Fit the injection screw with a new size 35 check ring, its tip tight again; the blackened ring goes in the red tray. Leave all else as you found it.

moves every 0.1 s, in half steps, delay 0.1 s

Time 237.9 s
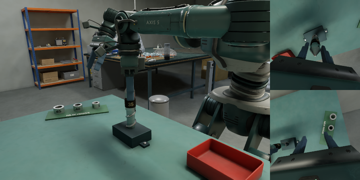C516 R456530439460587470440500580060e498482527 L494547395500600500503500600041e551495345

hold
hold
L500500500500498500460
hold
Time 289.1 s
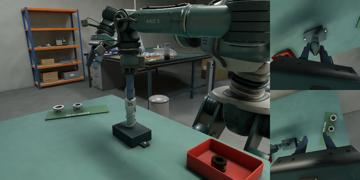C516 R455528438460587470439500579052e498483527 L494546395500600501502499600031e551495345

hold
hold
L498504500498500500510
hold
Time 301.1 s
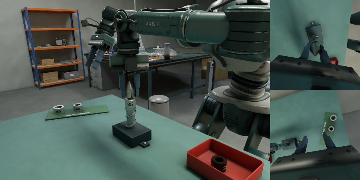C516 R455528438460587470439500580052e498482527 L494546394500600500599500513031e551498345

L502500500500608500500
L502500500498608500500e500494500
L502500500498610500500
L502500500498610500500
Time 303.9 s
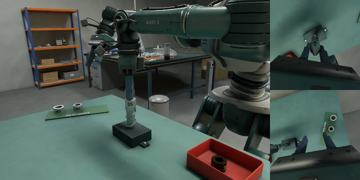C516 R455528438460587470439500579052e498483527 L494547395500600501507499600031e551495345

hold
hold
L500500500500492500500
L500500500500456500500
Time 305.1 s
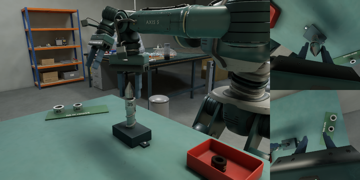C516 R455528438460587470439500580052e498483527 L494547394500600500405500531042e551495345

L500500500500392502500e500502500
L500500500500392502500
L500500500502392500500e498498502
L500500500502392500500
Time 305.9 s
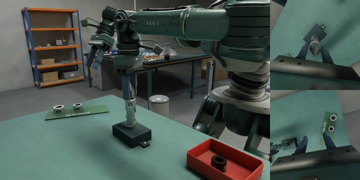C516 R455528438460587470439500579052e498483527 L494547395500600500473500404042e551496345

L500500500500392502500
L500500500502392500500
L500500500502392500500
L500500500500392500500e502500498
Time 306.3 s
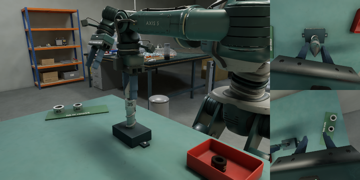C516 R455528438460587470439500580052e498483527 L494547395500600500551500414042e551497345

L500500500500392502500
L500500500500392502500
L500502500502392500500e498504502
L500500500502392500500
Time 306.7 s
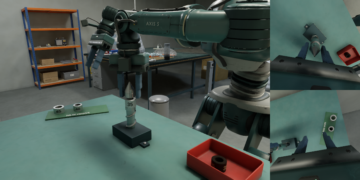C516 R455528438460587470439500579052e498482527 L494547394500600499597500477042e551497345

L500498500500398500500
L500498500500436500500
L500502500500476500500
hold
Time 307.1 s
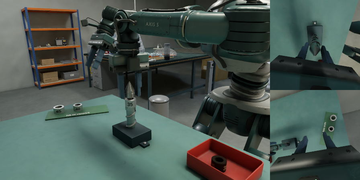C516 R455528438460587470439500580052e498483527 L494546395500600500592500540042e551498345

L500500500
L500500500500502500460
L500500500500502500460
L500500500500500500460
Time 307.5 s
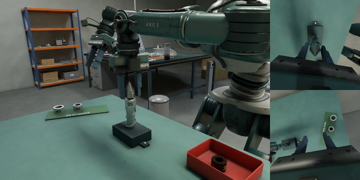C516 R455528438460587470439500579052e498483527 L494547394500600500590500544040e551498345

hold
L500500500500508500500
L500500500500546500500
L500500500500584500500e500490498
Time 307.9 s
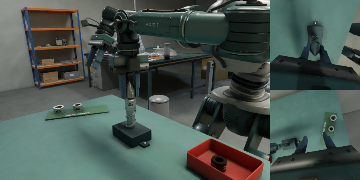C516 R455528438460587470439500579052e498483527 L494547394500600500591500542031e551498345

L502500500500604500500
L502500500500608500500
L502500500498608500500
L502500500498608500500
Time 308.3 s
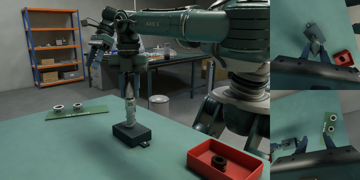C516 R455528438460587470439500579052e498483527 L494547394500600500596500474031e551497345

L502500500498610498500e502492498
L502500500498610498500
L502500500498608498500
L502500500498608498500
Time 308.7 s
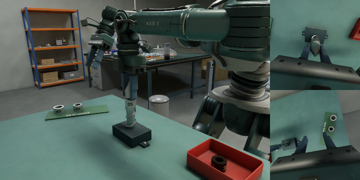C516 R455528438460587470439500579052e498482527 L494547395499600500548501412031e551496345

L502500498498608500500
L502500498498608500500e500490498
L502500498496610499500
L502500498496610499500
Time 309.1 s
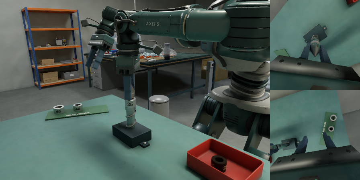C516 R455528438461587470439500579052e498483527 L494547395500600501480501402031e551496345

L502500498498608500500
L502500498498608500500
L502500498498608500500e500494500
L502500498498608500500
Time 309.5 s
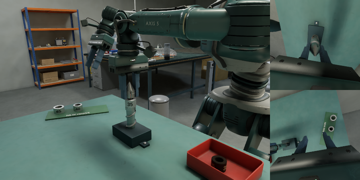C516 R455528438460587470439500580052e498483527 L494547395500600501410500456031e551496345

L502500498498608500500
L500500498498610502500
L500500498498610502500
L500500498498608502500e500490498
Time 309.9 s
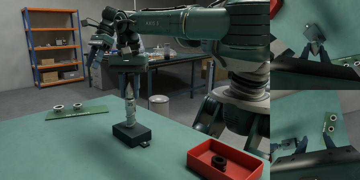C516 R455528438460587470439500579052e498483527 L494547395500600501406500534031e551496345

L500500498498608500500
L500500498498608500500
L500500498498608500500
L500500498498600500500
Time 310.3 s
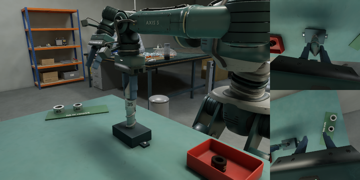C516 R455528438460587470439500579052e498483527 L494547395500600500460500591031e551495345

L500500498498564500500
L500500500498524500500
hold
hold
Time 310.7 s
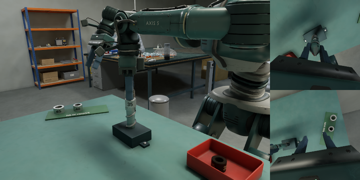C516 R455528438460587470439500580052e498483527 L494547395500600501507499600031e551495345

L500500500498500500510
hold
hold
hold
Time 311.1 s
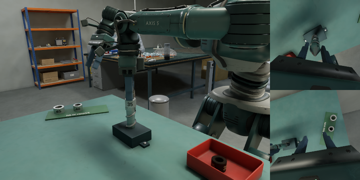C516 R455528438460587470439500579052e498483527 L494547395500600500507500600041e551495345

L500500498500476500500
L500500498500434502500e500494498
L500500500500402502500
L500500502502392500500
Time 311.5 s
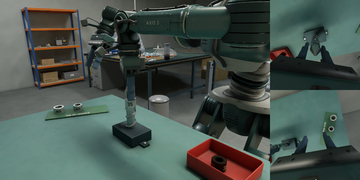C516 R455528438460587470439500579052e498483527 L494547394500600500475500597041e551495345

L500500500502392500500e498500502
L500500498500392500500
L500500500500392500500
L500500502500392500500
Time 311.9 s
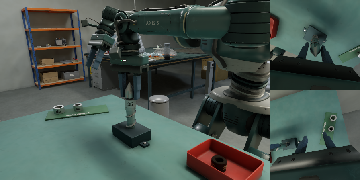C516 R455528438460587470439500579052e498483527 L494547394500600500413500549041e551495345

L500500500500392500500e500496500
L500500500500392502500
L500500500500392502500
L500500500502392500500
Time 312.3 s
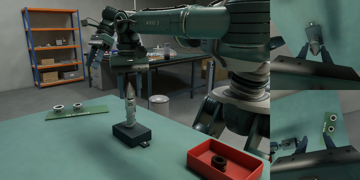C516 R455528438460587470439500580052e498483527 L494547394500600500404500472041e551495345

L500500500502390500500
L500500500500390500500e500496500
L500500500500392500500
L500498500500392502500
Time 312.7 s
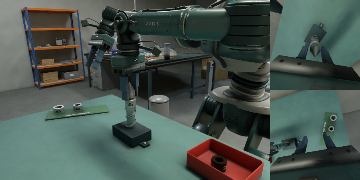C516 R455528438460587470439500579052e498483527 L494547394500600500446500416041e551496345

L500500500500392500500
L500500500502392500500
L500500500502392500500e503500497
L500500498500392502500
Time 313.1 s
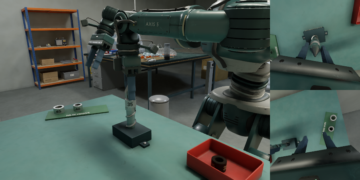C516 R455528438460587470439500580052e498483527 L494547395500600500532500405041e551497345

L500500500500392502500
L500502502500392500500
L500500500502392500500e498500502
L500500500502392500500
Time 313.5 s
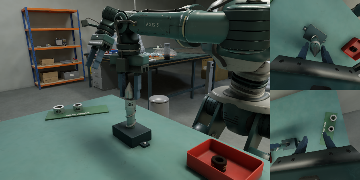C516 R455528438460587470439500579052e498482527 L494547395500600500591500458041e551498345

L500500498500390500500
L500500500500390500500
L500500500500416502500e500500500
L500500500500460502500
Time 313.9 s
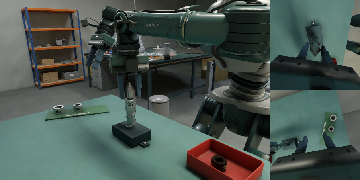C516 R455528438460587470439500580052e498483527 L494547394500600500594500535041e551498345

L500500500500490500500
hold
hold
L500500500500500500460
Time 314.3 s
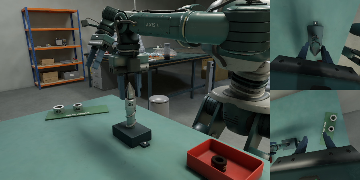C516 R455528438460587470439500579052e498482527 L494547394500600500590500544041e551498345

hold
hold
hold
L500500500500524500500
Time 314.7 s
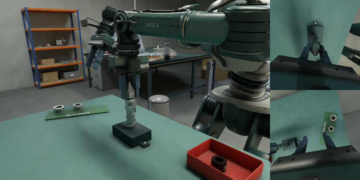C516 R455528438460587470439500579052e498482527 L494547394500600500590500544031e551498345

L500500500500568500500
L500500500500598500500
L502500500500606500500e498492500
L502500500500608500500
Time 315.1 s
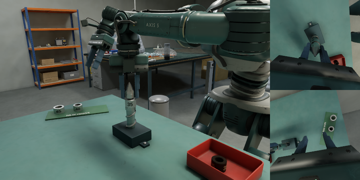C516 R455528438460587470439500580052e498482527 L494547394500600500600500493031e551498345

L502500500498608498500
L502500500498608498500
L502500500498610500500e500494500
L502500500498610500500
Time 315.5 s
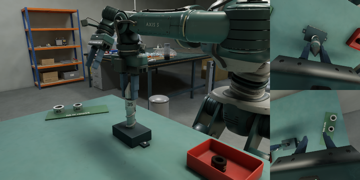C516 R455528438460587470439500580052e498483527 L494547394500600500565501424031e551497345

L502500500498608498500
L502500500498608498500
L502500498498610500500e498492502
L502500498498610500500
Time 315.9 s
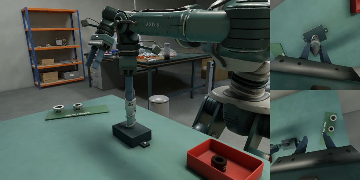C516 R455528438460587470439500579052e498483527 L494547395500600501489501401031e551497345

L502500498496608499500
L502500498496608499500
L502500498496608499500
L502500498498608500500e500494500
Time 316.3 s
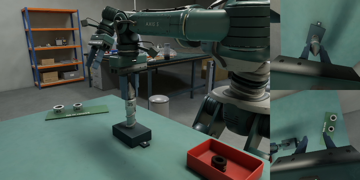C516 R455528438460587470439500579052e498483527 L494547395500600501421501439031e551496345

L502500498498608500500
L502500498498608500500
L500500498498608500500
L500500498498608502500e500492498
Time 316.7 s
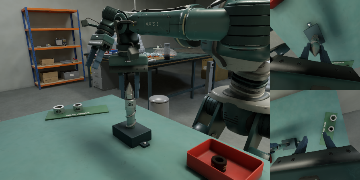C516 R455528438460587470439500579052e498482527 L494547395500600501401500514031e551496345

L500500498498610502500
L500500498498610500500
L500500498500610500500
L502500500500612500500
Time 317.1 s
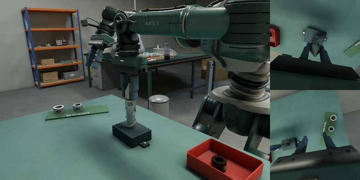C516 R455528438460587470439500580052e498483527 L494547395500600500441500580032e551495345

L502500498498612500500e498494502
L502500500498588498500
L500500498498546498500
hold
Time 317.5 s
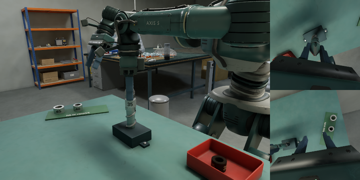C516 R455528438460587470439500579052e498483527 L494547395500600501504499600031e551495345

hold
L500500500500502500523
hold
hold
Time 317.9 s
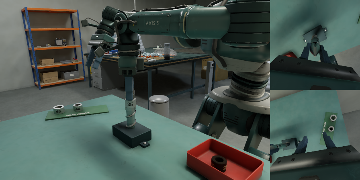C516 R455528438460587470439500579052e498483527 L494547395500600501506499600035e551495345

hold
hold
hold
L500496500
L500478500
